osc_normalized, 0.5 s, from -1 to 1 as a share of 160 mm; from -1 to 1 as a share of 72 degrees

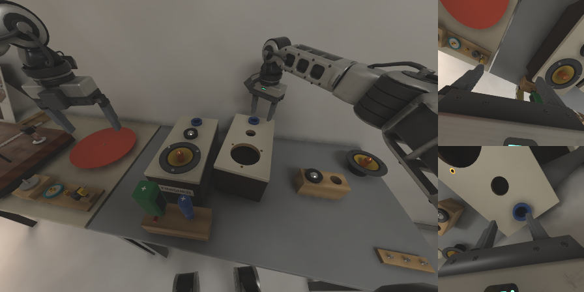R 590 -212 943, 1 -1 -100, 78 63 0, 61. L 460 300 1014, 0 0 -100, 0 -100 0, 110. Base. Head -5 45. Camera 121 -7 1253, 70 -6 -71, -9 -100 0

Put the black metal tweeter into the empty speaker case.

[-0.602, -0.416, -0.096, 0.004, 0.005, 0.068, -0.17, 0.000, 0.000, 0.000, 0.000, 0.000, 0.000, -1.00, 0.000, 0.000, 0.000, 0.000, 0.000]
